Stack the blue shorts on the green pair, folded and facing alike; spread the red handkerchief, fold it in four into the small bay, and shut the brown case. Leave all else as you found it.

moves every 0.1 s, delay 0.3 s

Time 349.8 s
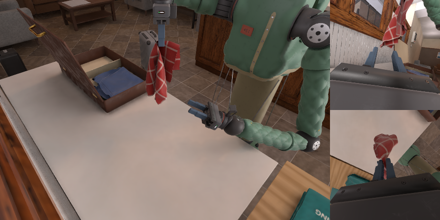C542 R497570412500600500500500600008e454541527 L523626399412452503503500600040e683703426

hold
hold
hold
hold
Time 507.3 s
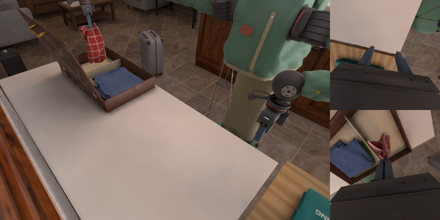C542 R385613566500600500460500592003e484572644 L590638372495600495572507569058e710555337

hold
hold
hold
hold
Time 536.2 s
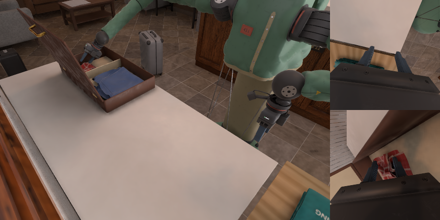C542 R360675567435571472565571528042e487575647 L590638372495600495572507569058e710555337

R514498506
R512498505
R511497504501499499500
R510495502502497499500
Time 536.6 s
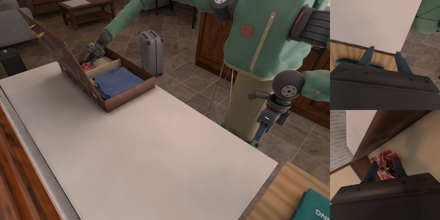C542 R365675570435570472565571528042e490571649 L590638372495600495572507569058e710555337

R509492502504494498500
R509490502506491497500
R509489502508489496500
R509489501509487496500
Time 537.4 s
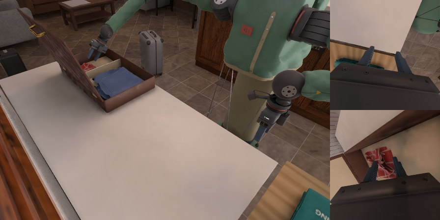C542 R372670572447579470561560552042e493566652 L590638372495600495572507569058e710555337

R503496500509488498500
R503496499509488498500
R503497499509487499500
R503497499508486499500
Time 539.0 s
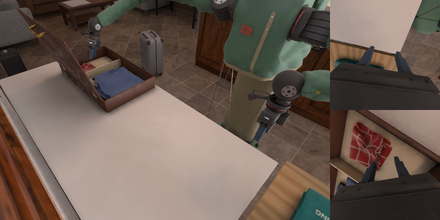C542 R374667570477596482498518598050e487573646 L590638372495600495572507569058e710555337

R499497496506483498500
R498498496506483497503
R498498496506483497500
R498498496506483497503
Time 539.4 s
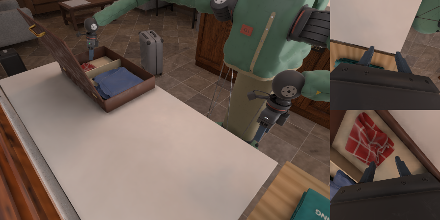C542 R373667569484598486475510596055e484576643 L590638372495600495572507569058e710555337

R497497496506483498500
R496498494506482497503
R496498494505482497500e485514481
R496498495504484497500e486509482
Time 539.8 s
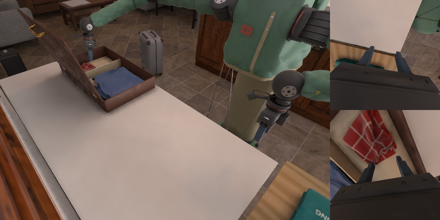C542 R371667567491599491452503588061e480581639 L590638372495600495572507569058e710555337

R498497497503489499500e489507486
hold
hold
hold
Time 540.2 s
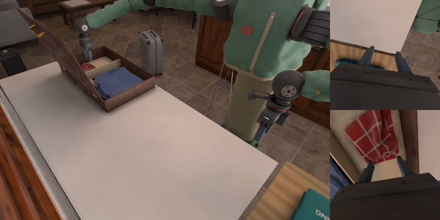C542 R369667565496600496434500575064e476584634 L590638372495600495572507569058e710555337

R500502499501497499500
R498507498502494498497
R498510497502493498500
R498509498502494498500
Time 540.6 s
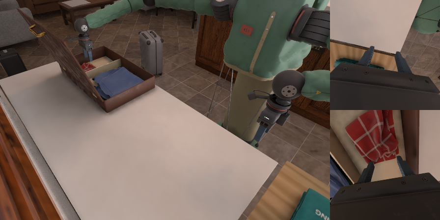C542 R369667565496600497433500574064e476584633 L590638372495600495572507569058e711555337

R500508498502495499497
R501508499501497500500
R501507500501498500500
R501507500
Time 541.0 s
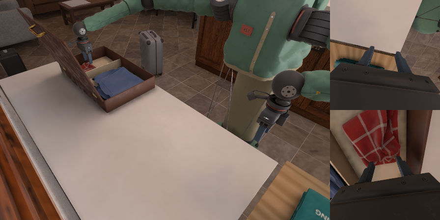C542 R368672564500600499426500567060e473588630 L590638372495600495572507569058e710555337

R501507499500500500500
R501507500
R501506500
R502505500
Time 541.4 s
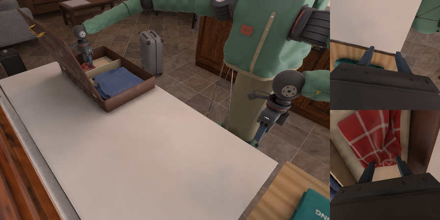C542 R368676564500600500425500566060e473589628 L590638372495600495572507569058e710555337

R502505500
R502505500
hold
hold
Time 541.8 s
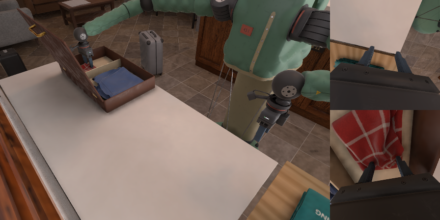C542 R368679564500600500425500566060e472590628 L590638372495600495572507569058e711555337

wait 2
R503498499500500500508
R504498498500500500515
R505498497
R505498497500500500509
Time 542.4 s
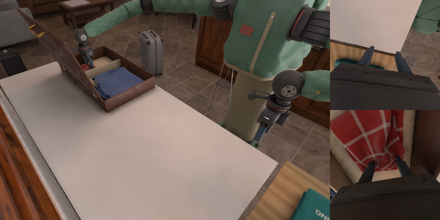C542 R368680564500600500425500566060e472590628 L590638372495600495572507569058e710555337

R505498497
R504498497500500500507
R504498497
R504498497
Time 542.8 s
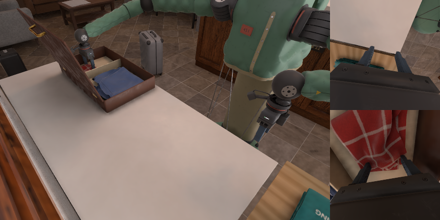C542 R369680563500600500425500566083e473590628 L590638372495600495572507569058e710555337

R504498498
hold
hold
R501498500
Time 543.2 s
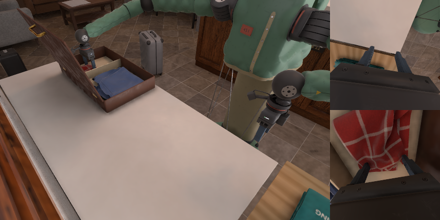C542 R371680562500600500425500566090e473590628 L590638372495600495572507569058e710555337

hold
R501495500
R501492500
R501490500
R502490500500500500490
R504489499500502500500
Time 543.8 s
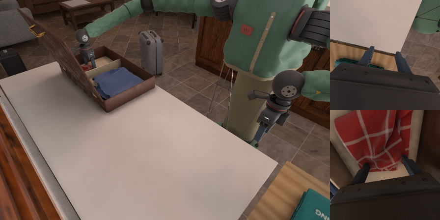C542 R371680561500600500425500566090e473590629 L590638372495600495572507569058e710555337

R506488498500505500478
R508488498500508501500
R509490499500510501491
R509494499500511500500
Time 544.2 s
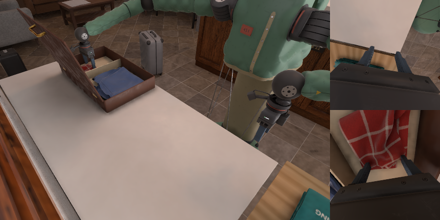C542 R371676561500600500426500568070e474588630 L590638372495600495572507569058e710555337

R508499499500511500495
R506502499500509500500
R505503499500507500500
R503503499
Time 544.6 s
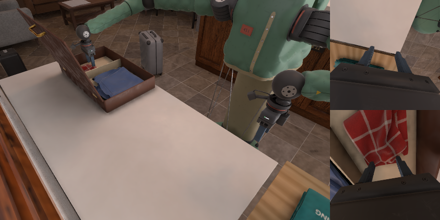C542 R374674561500600500437500578054e475587632 L590638372495600495572507569058e710555337

R503504500
R502505500499500500500
R501506500499500499500
R501507500499500499500
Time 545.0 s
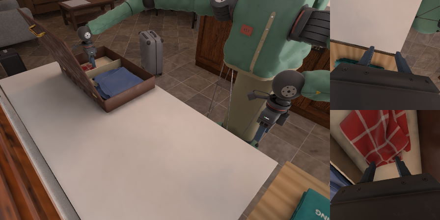C542 R376676560500600500443500582054e475587632 L590638372495600495572507569058e710555337

R501506500
R501503500
hold
hold
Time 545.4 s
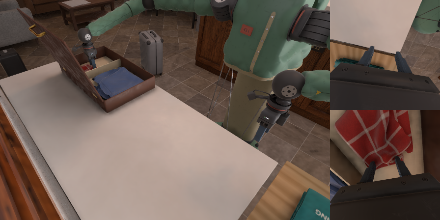C542 R376679560501600499443501582054e475588631 L590638372495600495572507569058e710555337

hold
hold
R500498502500499500507
R499498503500498500513
R498498503500498500500
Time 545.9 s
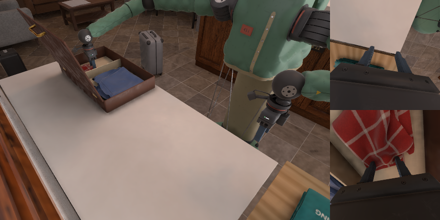C542 R376680560501600499443501582054e475588631 L590638372495600495572507569058e710555337

R498498503500498500507
R498498503500497500500
R498498503500497500506
R498498503
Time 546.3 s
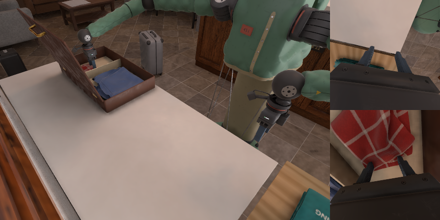C542 R374680562501600499441502581074e474589631 L590638372495600495572507569058e710555337

R498498503500498501500
hold
hold
hold
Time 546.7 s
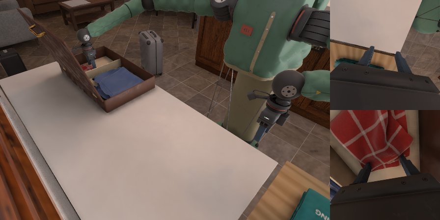C542 R373680563501600499438502579080e474589631 L590638372495600495572507569058e710555337

R501494500
R501491500
R501488500
R502487500500500500503
R501485500
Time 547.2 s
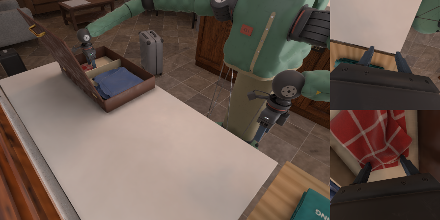C542 R373679563501600499438501578080e474588631 L590638372495600495572507569058e710555337

R500484498500500499507
R498483496501499499500
R496481494502499499508
R494479494502499499500
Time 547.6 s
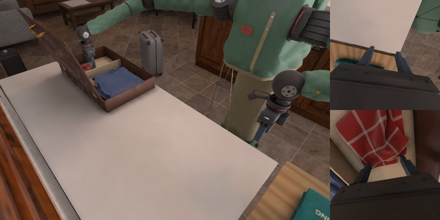C542 R373674563501600499438501578087e475587632 L590638372495600495572507569058e710555337

R493477493502500498509
R492475492503500498500
R493476491503499498500e488504481
R496483494502499499500
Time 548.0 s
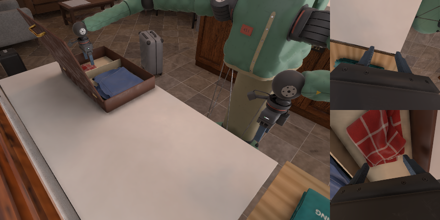C542 R370667560503600501437501578103e472588628 L590638372495600495572507569058e710555337

R499492498
hold
hold
hold
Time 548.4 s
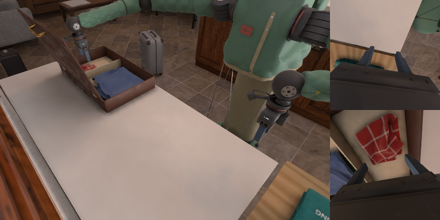C542 R368660558505600505437500577104e470588625 L590638372495600495572507569058e710555337

R496501504500501502468
R491505508500502504460
R489507510500503505460
R490508511500503504460
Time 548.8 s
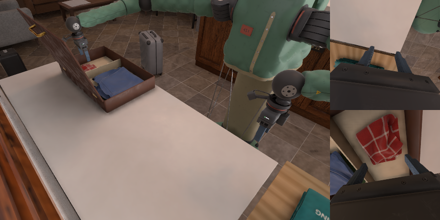C542 R367660558505600505437500577104e470588625 L590638372495600495572507569058e711555337

R491508510500502504460
R493509508501502503468
R494509507501502503500
R494509506500502503495
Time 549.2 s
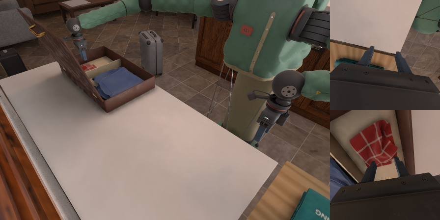C542 R362664562500600504440496580028e470589625 L590638372495600495572507569058e711555337

R495509505
R497510504
R498511503
R499511503
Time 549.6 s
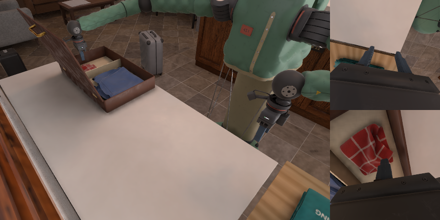C542 R359669565496600505442493581000e470590624 L590638372495600495572507569058e711555337

R500511502
R500512502500500501500
R500512501
R501512501
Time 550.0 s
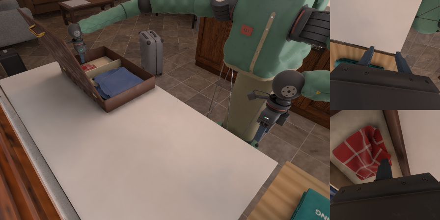C542 R358674566496600505442494581000e469592623 L590638372495600495572507569058e711555337

R501507500
hold
hold
hold
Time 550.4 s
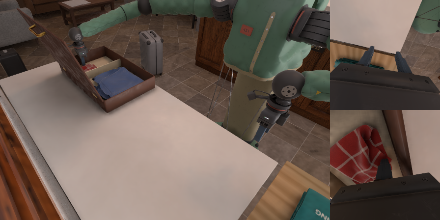C542 R358680566495600505442493581000e469594622 L590638372495600495572507569058e711555337

hold
R505498503500502500500
R510498506500505500500
R512498507500505500500
R511498506500505500500
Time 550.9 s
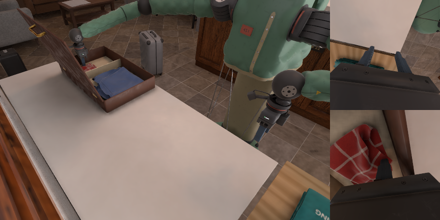C542 R358680566495600505442493581000e469594622 L590638372495600495572507569058e711555337

R509498506500504501500
R508498505500503501500
R506498503499502500500
R505498502
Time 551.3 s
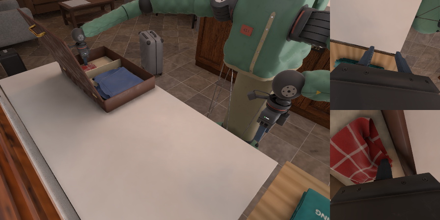C542 R362680569495600505449493586000e472592626 L590638372495600495572507569058e711555337

R503496501500501500500
R503493500
R502490500
R502488500500500500510
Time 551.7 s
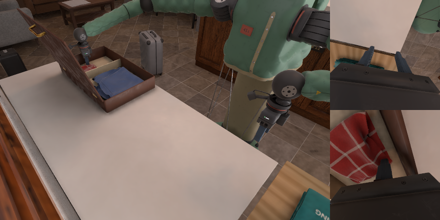C542 R363680570495600505451494587000e473591628 L590638372495600495572507569058e711555337

R502487497500499500507
R502487494500498500518
R502487491499497499500
R501486487498497498529
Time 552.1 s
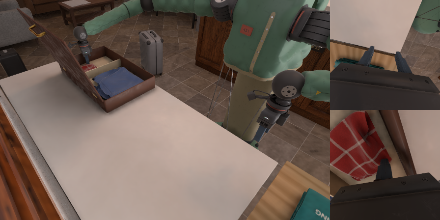C542 R364677570495600505451493587000e473590629 L590638372495600495572507569058e711555337

R500485483498496498500
R500485481498494498524
R500483478498493498500e490504484
R501484478498493498500
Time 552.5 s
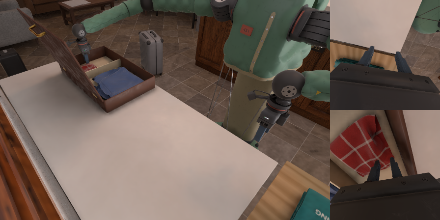C542 R364672566497600503447496585038e472590627 L590638372495600495572507569058e711555337

R501488484
hold
hold
hold
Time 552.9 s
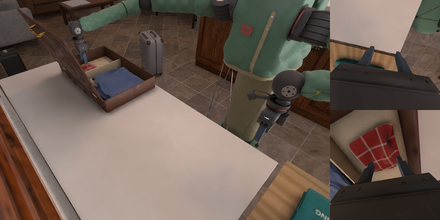C542 R363666557500600500439500580062e470590624 L590638372495600495572507569058e710555337

hold
hold
R501494500 L502496500
R501488500e496494493 L502489500e494491498
R502481500e496485493 L501482500e493482498
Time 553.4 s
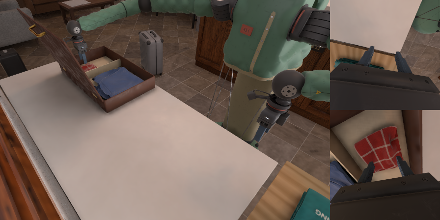C542 R363666557500600500439500580062e470590624 L590638372495600495572507569058e710555337

R502475500e496480493 L501476500e493476498
R502471500e496481493 L502472500e494475499
R501470500e496481493 L502471500e495475499
R501473500e496481493 L501475500e494476498
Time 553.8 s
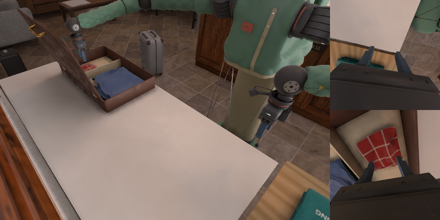C542 R364660556500600500439500580062e470584624 L590632372495600495572507569058e711549337

R501474500e496481493 L501476500e493476498
R502476500e496482493 L501477500e493476498
R502475500e496481493 L502475500e494476498
R502475500e496481493 L502476500e494476498
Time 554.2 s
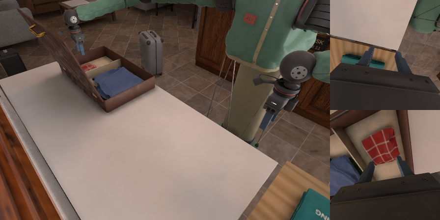C542 R363649557500600500439500580062e470574624 L590621372495600495572507569058e711539337

R501474500e496481493 L502476500e493476498
R501475500e496481492 L502477500e493476498
R501477500e496482492 L502478500e493477498
R502479500e496482492 L501480500e492476497
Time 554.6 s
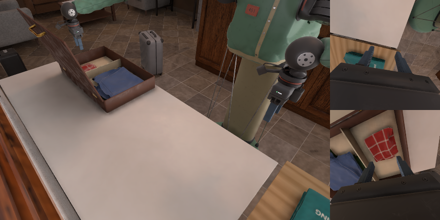C542 R363639556500600500439500580062e470564624 L590611372495600495572507569058e711529337

R502486500e496488492 L501487500e492482497
R501492500
hold
hold
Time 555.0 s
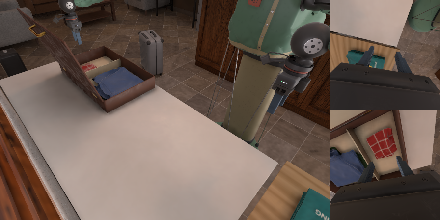C542 R363631556500600500439500580062e470555624 L590603372495600495572507569058e711520337

hold
L502498500
R503495499500501500496
R506483492500506501500
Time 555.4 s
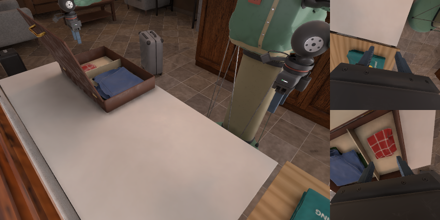C542 R363631556500600500439500580062e470555624 L589604372495600495572507569058e711520337

R509470484501512501493
R510464480502515502500
R510464477502515502496
R508466478502515502500
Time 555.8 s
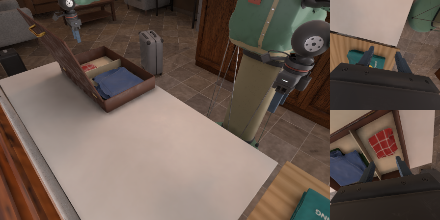C542 R365626553499600501447499584055e470554624 L590603372495600495572507569058e711520337

R507466477502515502497
R507468478502515502500
R507467476502515502497
R506469477502515502500
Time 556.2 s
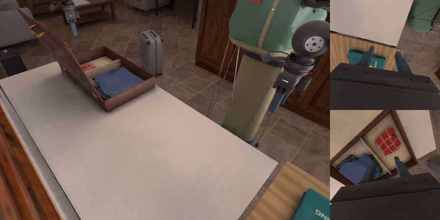C542 R368612544496600504466495594048e469553622 L590603372495600495572507569058e711520337

R506470476502515502500e487499478
R505470476502515502500
R505470475501514503495
R505472475502514503500
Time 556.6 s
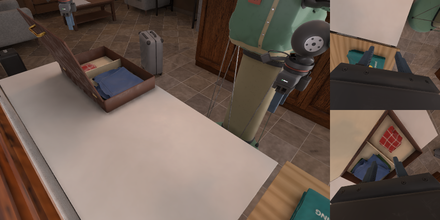C542 R370600534495600508488491599045e465552617 L590603372495600495572507569058e711520337

R504474476502514503500
R504474474502515503500
R503472473502516503496
R503472471502516503500
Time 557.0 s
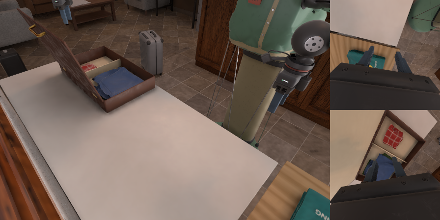C542 R371589524493599512509489599040e461551609 L590603372495600495572507569058e711521337

R503471469503517504500
R502472468503517504500
R501473468504517504497e485491456
R500474468504517504500e486481457
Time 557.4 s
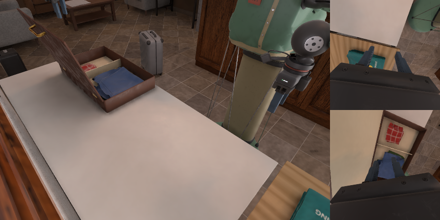C542 R372578512492598517533487593036e456551598 L590603372495600495572507569058e711521337

R499476470503515504500e487475459
R497479471503513503500e489473459
R496481472503511503497e491472459 Le493500498
R494486474503509503500e493474460
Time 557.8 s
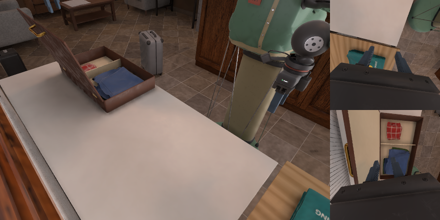C542 R371567497492597525557484581033e452544584 L590604372495600495572507569058e711521337

R493491478503507502500e493479459 L502499500
R491494480503504501500e494483458
R490497481503503500500e496485458
R490499483503502500500e497491458
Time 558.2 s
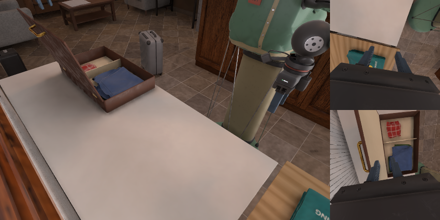C542 R368563488492595530566483573030e449533571 L590603372495600495572507569058e711520337

R490499483503502500496e498494457
R489501483503501500500
R489501484502501500495
R489504485502501499500
